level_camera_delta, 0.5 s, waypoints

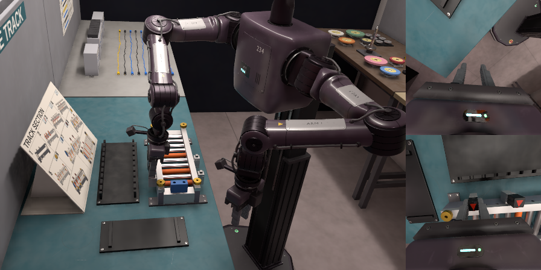R -108 811 1035, -12 99 -2, -17 0 99, 21. L 168 760 781, 0 100 0, 68 0 74, 33. Base. Camera 898, 4 53 84, 100 -8 0

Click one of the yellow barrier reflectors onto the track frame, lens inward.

R500496501500500500513 L500500501500500500500 B500500500
